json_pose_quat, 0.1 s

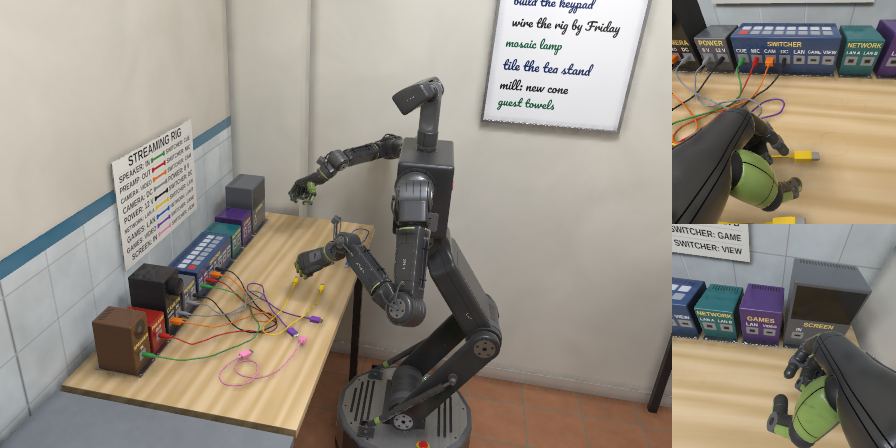R 470 -208 958, 13 46 -88, 95 -31 -2, 10, tips 17 29 107, 17 65 108, 6 44 74, -10 40 66, -21 39 60. L 367 121 871, 19 -53 -83, -94 -34 1, 16, tips 15 -25 124, 15 -69 125, 6 -44 74, -10 -40 66, -21 -39 60. Base. Camera 22 1794 1826, 14 -90 -42, -99 -17 4
{"right": {"position": [0.470, -0.208, 0.958], "rotation": [0.150, -0.787, -0.567, -0.194], "gripper": 0.010, "thumb": [0.017, 0.029, 0.107], "index": [0.017, 0.065, 0.108], "middle": [0.006, 0.044, 0.074], "ring": [-0.010, 0.040, 0.066], "little": [-0.021, 0.039, 0.060]}, "left": {"position": [0.367, 0.121, 0.871], "rotation": [0.170, 0.784, -0.548, 0.239], "gripper": 0.016, "thumb": [0.015, -0.025, 0.124], "index": [0.015, -0.069, 0.125], "middle": [0.006, -0.044, 0.074], "ring": [-0.010, -0.040, 0.066], "little": [-0.021, -0.039, 0.060]}, "base": [0.000, 0.000, 0.000]}

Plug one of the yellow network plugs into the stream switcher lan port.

{"right": {"thumb": [0.017, 0.030, 0.107], "ring": [-0.010, 0.040, 0.065]}, "left": {"position": [0.381, 0.119, 0.866], "rotation": [0.197, 0.738, -0.597, 0.243], "gripper": 0.017, "thumb": [0.015, -0.024, 0.124], "little": [-0.021, -0.039, 0.059]}, "base": [0.000, 0.000, 0.001]}
